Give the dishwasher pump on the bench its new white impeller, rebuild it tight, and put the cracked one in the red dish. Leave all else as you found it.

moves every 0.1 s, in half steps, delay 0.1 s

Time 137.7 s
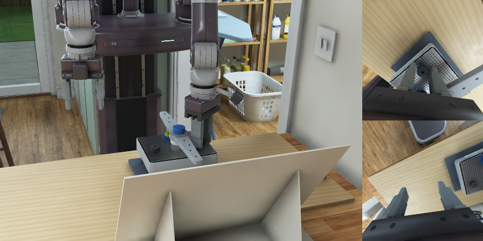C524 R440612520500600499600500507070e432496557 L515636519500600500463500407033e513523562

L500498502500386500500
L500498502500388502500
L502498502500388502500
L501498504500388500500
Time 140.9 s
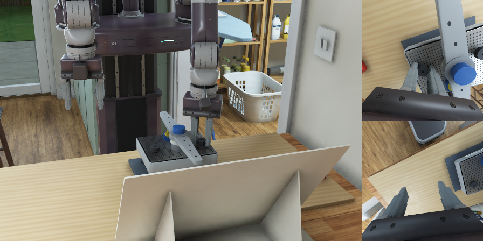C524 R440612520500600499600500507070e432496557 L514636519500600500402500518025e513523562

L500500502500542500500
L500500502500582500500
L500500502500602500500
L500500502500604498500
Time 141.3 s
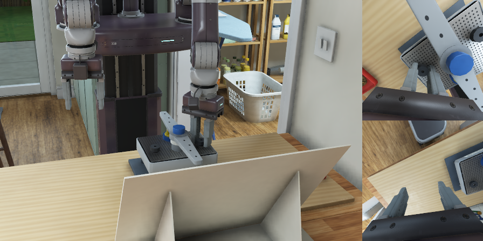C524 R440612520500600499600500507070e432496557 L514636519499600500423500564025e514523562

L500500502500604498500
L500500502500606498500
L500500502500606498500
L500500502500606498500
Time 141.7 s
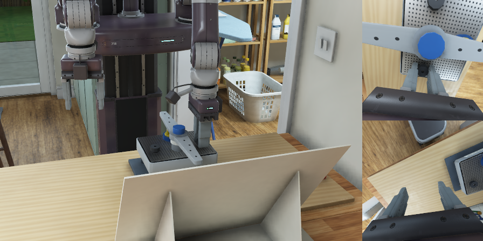C524 R440612520500600499600500507070e432496557 L514636519500600501490499599025e513524562

L500500502500606500500
L500500502500604500500
L500500502500604500500
L500500502500606498500
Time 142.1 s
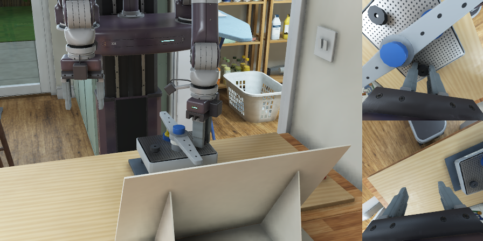C524 R440612520500600499600500507070e432496557 L514636519500600501563500578025e513524562

L500500502500606498500
L502500502500606498500
L502500502500606498500
L502500502500604498500
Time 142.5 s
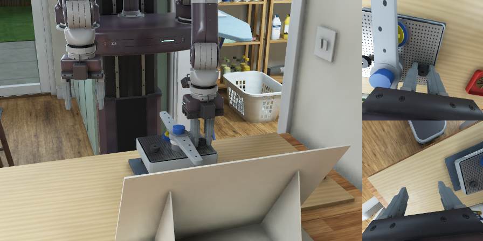C524 R440612520500600499600500507070e432496557 L514636519500600501599500511025e513524561

L502500502498606498500
L502500502498604498500
L502500502498606498500
L502500502498606498500
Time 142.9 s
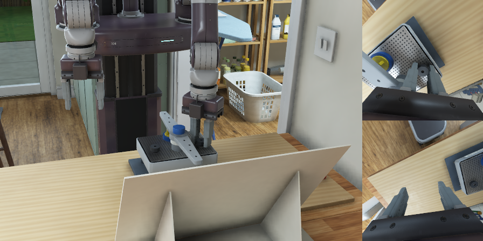C524 R440612520500600499600500507070e432496557 L514636519500600500578501438025e513524562

L502500502498606498500
L502500502498606498500
L502500502498606498500
L502500502498604498500
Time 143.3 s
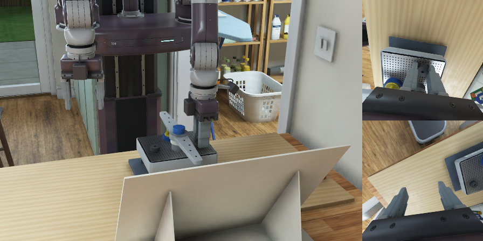C524 R440612520500600499600500507070e432496557 L514636519500600501511501401025e513524561

L502500502498604498500
L502500502498604500500
L502500502498606500500
L502500502498606500500
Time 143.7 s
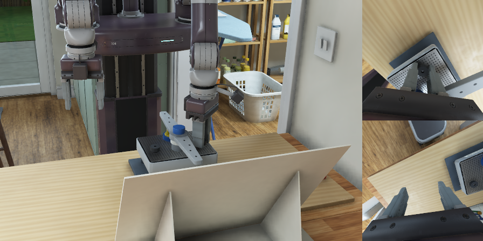C524 R440612520500600499600500507070e432496557 L514636519500600501431500428025e513524561

L502500500498604500500
L502500500498598500510
L502500500498564500508
hold
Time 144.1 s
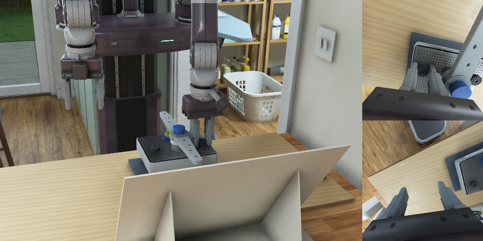C524 R440612520500600499600500507070e432496557 L514637519500600500403500475033e513524561

L500498502
L499498504498492500500
L499498504500454500500
L500498502500412502500
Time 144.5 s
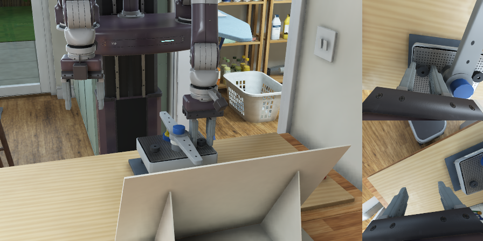C524 R440612520500600499600500507070e432496557 L514637519500600500411500455033e513524562

L500498502500392502500
L502498502500388500500
L502498502500388500500
L500498502500386500500
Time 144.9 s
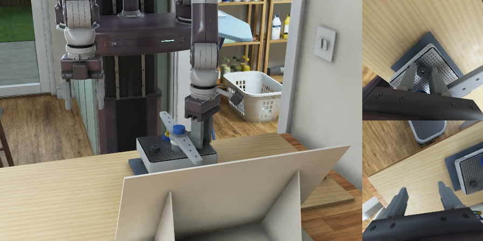C524 R440612520500600500600500507070e432496557 L515636519500600500463500407033e513524562

L500498502500388500500
L500498502500388502500
L500498502500388502500
L502498502500386500500
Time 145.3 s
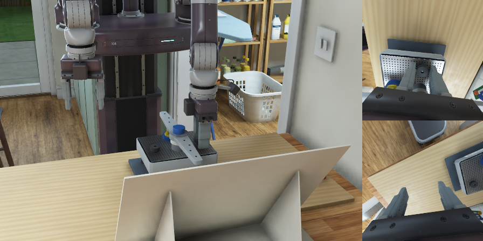C524 R440612520500600499600500507070e432496557 L514636519500600500544500410033e513524562

L502498502500386500500
L500498502500386500500
L500498502500386502500
L500500502500388502500
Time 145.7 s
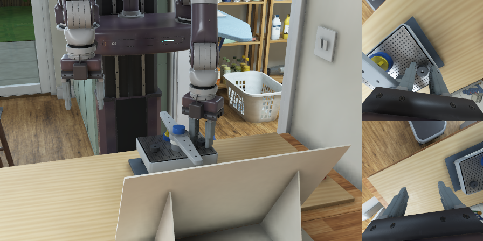C524 R440612520500600499600500507070e432496557 L514636519500600501596500473033e513524561

L502500502500390500500
L500498502500396500500
L500496502498432500500
hold
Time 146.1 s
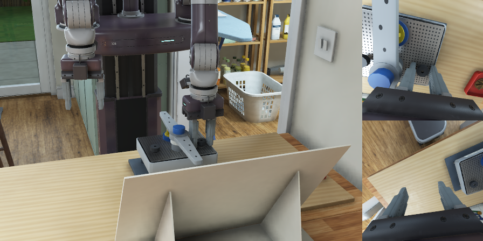C524 R440612520500600499600500507070e432496557 L514636519501600501591499541033e513524562

hold
L499500504500500500467
hold
hold
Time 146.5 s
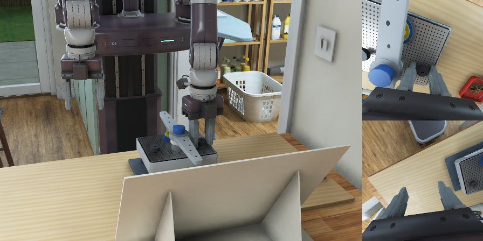C524 R440612520500600499600500507070e432496557 L514636519501600500591499542025e513524562

L502498502
L502498502500508500500
L502498502500546500500
L502498502500588500500
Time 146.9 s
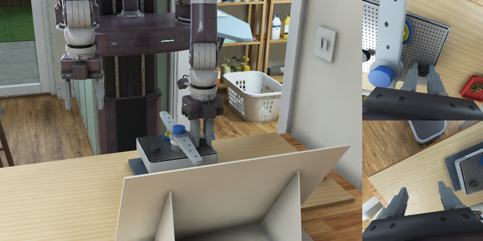C524 R440612520500600499600500507070e432496557 L514636519501600500596499530025e513524562

L502498502500608500500
L502498502500612500500
L502498502500610498500
L502498502500610498500
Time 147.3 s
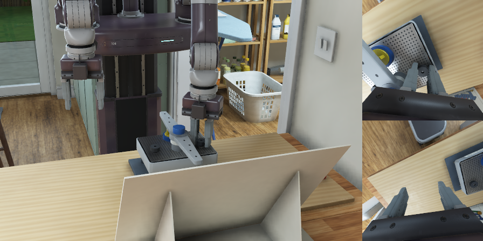C524 R440612520500600499600500507070e432496557 L514637519500600500587500451025e513524562

L502498502500612498500
L502498502500612498500
L502498502500612498500
L502498502498612498500
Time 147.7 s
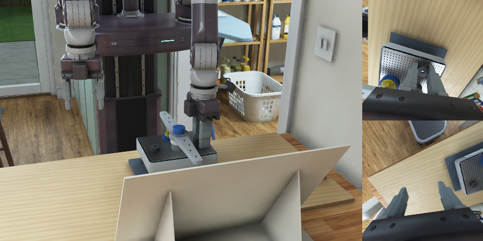C524 R440612520500600499600500507070e432496557 L514637519500600500523500403025e513524562

L502498502498612498500
L502498502498606498500
L502498502498568498500
L500498502500528500500
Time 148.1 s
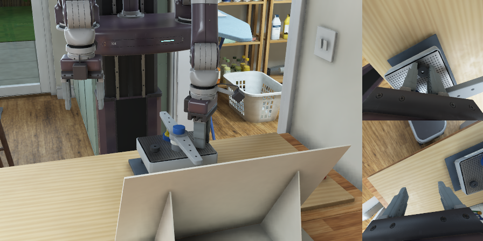C524 R440612520500600499600500507070e432496557 L515637519500600499457500410025e513524562

hold
hold
L500498502500526500500
L500498502500546500500
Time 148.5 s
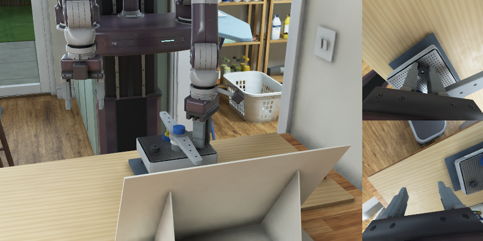C524 R440612520500600499600500507070e432496557 L515637519500600500448500414025e513524562

L500498502500536500500
hold
hold
hold
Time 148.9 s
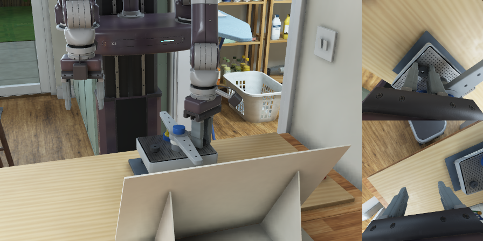C524 R440612520500600499600500507070e432496557 L514637519500600500435500424023e513524561

L500498502498524500500
L500498502498546500500
L500498502500538500500
L500498502500518500500
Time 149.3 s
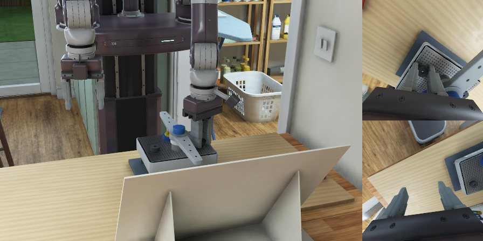C524 R440612520500600499600500507070e432496557 L514637519500600500422500438023e513524562

hold
hold
L500498502500504500511
hold
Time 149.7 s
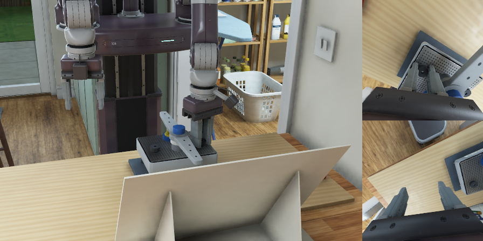C524 R440612520500600499600500507070e432496557 L514636519500600500421500439035e513524562

hold
hold
L501488504
L501470504
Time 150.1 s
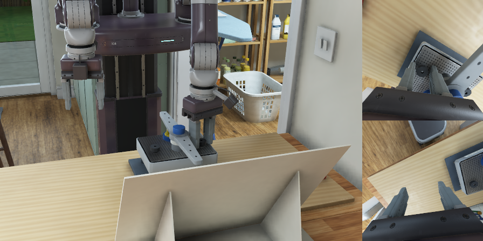C524 R440612520500600500600500507070e432496557 L514636519500600500420500440034e513523562

L502454502
L500446502
L496436501500502500500
L490424498500506500500
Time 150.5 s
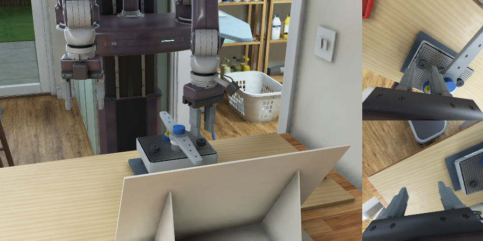C524 R440612520500600500600500507070e432496557 L514625519500600499420500440034e513515566

L471438493500520500532
L442474485500538500500
L432502481502544500500
L446510483500536500500
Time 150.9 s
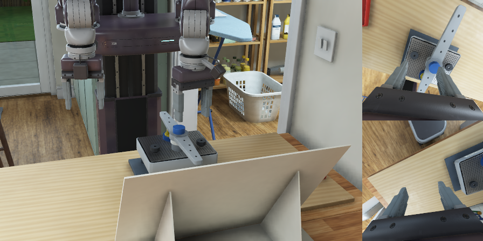C524 R440612520500600499600500507070e432496557 L504618516500600500408500460066e507512566

L467508491500522500500
L486502498500510502500
hold
hold
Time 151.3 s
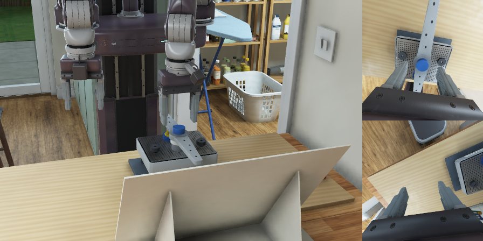C524 R440612520500600499600500507070e432496557 L500619514500600500405500470066e505514565

hold
L502524502500498500500
L502546502
L502548502498498500500
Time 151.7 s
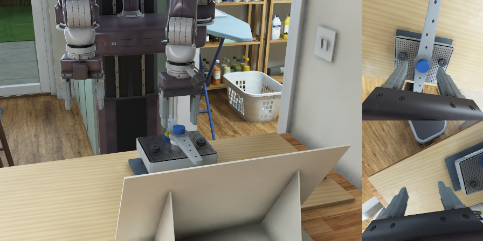C524 R440612520500600499600500507070e432496557 L500624514500600500405500469066e505517564

L502536502498498500460
L502518502500498500460
L500504502500500500460
L502498502498500500490
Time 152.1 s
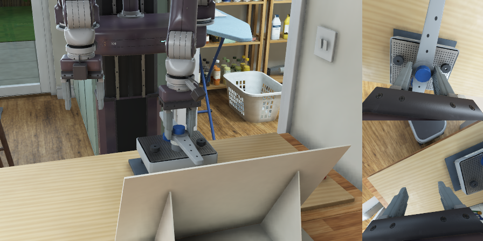C524 R440612520500600499600500507070e432496557 L500629514500600500405500469047e505521562

L502498502498492500490
L502498502500456500490
L502498502500416500500
L502498502500398500500
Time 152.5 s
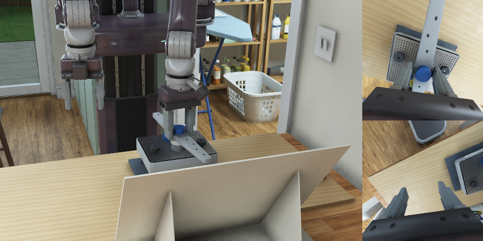C524 R440612520500600500600500507070e432496557 L500629514500600500420500440047e505521562

L502498502500394502500
L502498502500392502500
L502498502500392500500
L504500503500394500500
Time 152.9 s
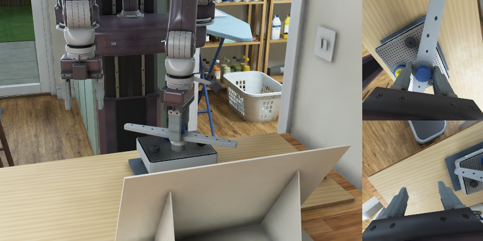C524 R440612520500600499600500507070e432496557 L500629514500600500488500401047e505521562

L504498503500402500514
L503498505500436500500
L502498502
hold
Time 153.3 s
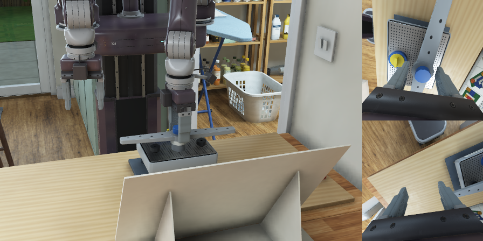C524 R440612520500600500600500507070e432496557 L500629514501600500535500406061e505521562

L500496502
L499482504
L499466504
L502460502
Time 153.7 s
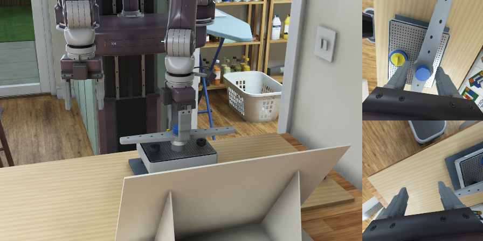C524 R440612520500600500600500507070e432496557 L500625514501600500534499406061e505518563

L503462505500498500500
L514470514500486500500
L528478529500472500509
L547484546500454502500
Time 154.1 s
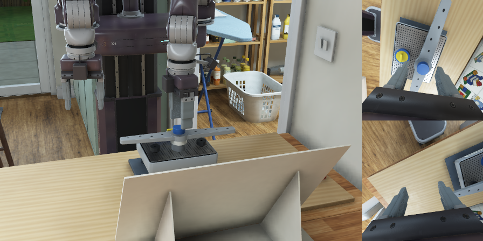C524 R440612520500600500600500507070e432496557 L503619517501600500544499410070e506512567

L564488559500438502500
L572490568502432500500
L574490570502428500500
L572490568500428500500
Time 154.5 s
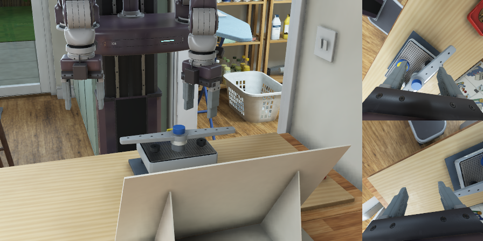C524 R440612520500600500600500507070e432496557 L517617530500600500581500441070e515505574

L572490568500430500500
L572490570502430500500
L572490568502430500500
L571490566502430498500
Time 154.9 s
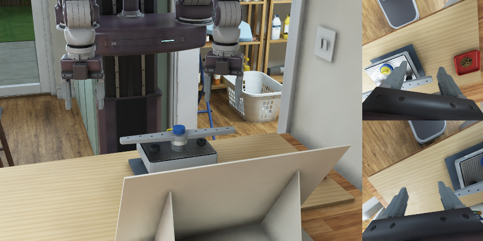C524 R440612520500600500600500507070e432496557 L532615544500600499599500489070e523499582

L567490565502432498500
L553492551502446498500
L537494536500464500500
L519496519500482500500
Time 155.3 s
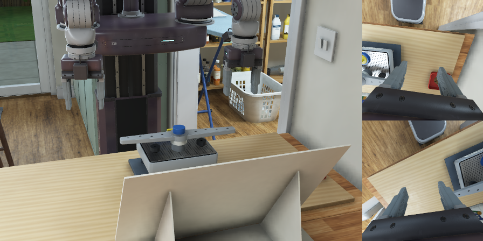C524 R440612520500600499600500507070e432496557 L544613555500600500596500529070e530496588

hold
hold
hold
hold
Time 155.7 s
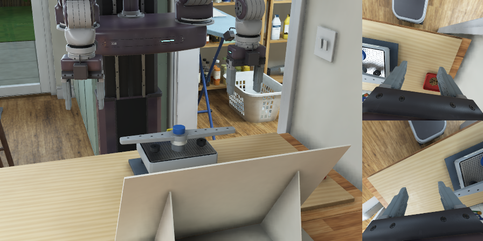C524 R440612520500600500600500507070e432496557 L544613555500600500595500531070e530496589

hold
hold
hold
hold
